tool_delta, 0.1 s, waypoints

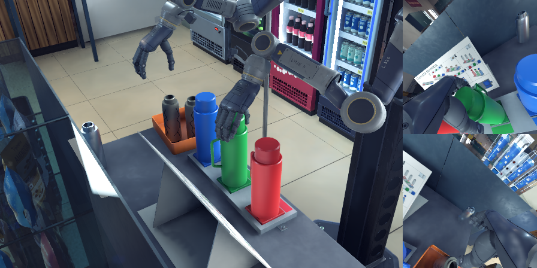R -167 541 1180, 0 100 0, -88 0 -48, 79, tips 15 0 124, 21 94 125, 4 93 125, -12 94 122, -28 94 107. L 54 630 972, 0 100 0, 75 0 66, 86, tips 15 4 124, 21 -97 125, 4 -97 125, -13 -98 122, -28 -98 106. Base. Camera 844, -3 55 83, 100 6 0

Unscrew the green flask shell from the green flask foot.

R500500500500499502501t500500500i500500500m500500500r500500500l500501500 L500500500500500598501t500500500i500499500m500500500r500500500l500500500 B500500500
